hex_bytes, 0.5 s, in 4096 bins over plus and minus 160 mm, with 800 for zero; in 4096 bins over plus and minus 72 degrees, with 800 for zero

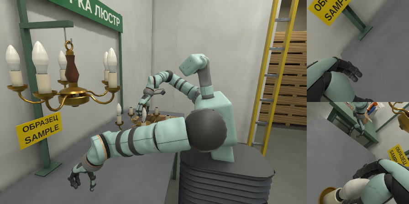R -50 283 851, 0 100 2, -65 1 -76, 42, tips 13 12 104, 20 67 106, 6 67 105. L -228 412 444, 0 100 0, 97 0 -26, 45, tips 12 -10 104, 20 -68 105, 6 -68 105. Base. Camera 498, 0 24 97, 100 -2 0

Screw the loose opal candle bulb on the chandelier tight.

8027FB7FA7F88052529EB80084C8008007BF8008007BF8017FD7FD804800800800701800800800800800800800800800800800800
